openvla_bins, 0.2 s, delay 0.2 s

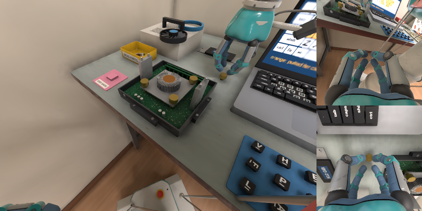R 190 -106 317, -1 64 77, -100 7 -7, 23, tips 0 -20 123, 18 0 123, 0 17 123, -18 0 123. L -127 144 132, 81 -23 54, 41 -42 -81, 13, tips 0 14 123, 13 0 124, 0 -13 124, -13 0 123. Base. Head -21 50. Camera 1066, 0 -64 -77

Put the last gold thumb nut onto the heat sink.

128 131 133 128 128 128 59 128 128 128 128 128 128 128 127 128 128 128 128 128 128 128 128 128 128 27 128 128 128 128 128 128 128 128 128 128 128 128 128 128 128 128 128
